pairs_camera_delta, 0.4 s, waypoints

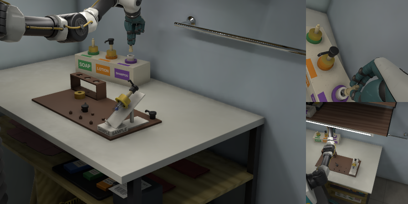R -89 -244 2063, -1 93 36, 8 -36 93, 1, tips 14 37 124, 24 55 126, 6 52 125, -10 43 56, -22 42 51. Base. Camera 1469, 0 -94 -35

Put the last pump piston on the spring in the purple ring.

position x=+0 y=+16 z=+6 rotation rx=+2.5 ry=-0.4 rz=+1.1 grip=-1 thumb thumb_x=+1 thumb_y=+15 thumb_z=-5 index index_x=-2 index_y=-11 index_z=-4 middle middle_x=+0 middle_y=-6 middle_z=-2 ring ring_x=-1 ring_y=+0 ring_z=+0 little little_x=+1 little_y=-1 little_z=+1 | base forward=+0 left=+0 turn_left=+0.0
